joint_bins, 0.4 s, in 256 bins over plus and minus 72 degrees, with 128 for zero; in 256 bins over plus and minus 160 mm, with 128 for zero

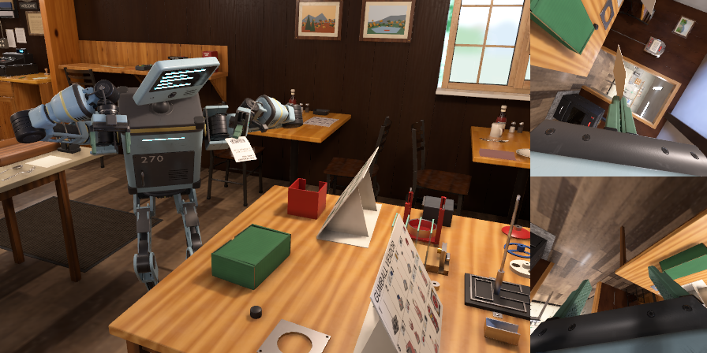R joints 142 45 -70 121 90 -105 59, 472 -190 341, 49 0 -87, -23 97 -13, 100. L joints 150 73 -94 132 60 -44 -25, 539 229 380, 87 -42 -27, 33 6 94, 0. Torso joints 335. Base. Camera 1960 -80 759, -90 27 -34, 28 96 1

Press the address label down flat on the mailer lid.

128 128 128 128 128 128 128 232 128 128 128 128 128 128 128 0 128 210 103 151
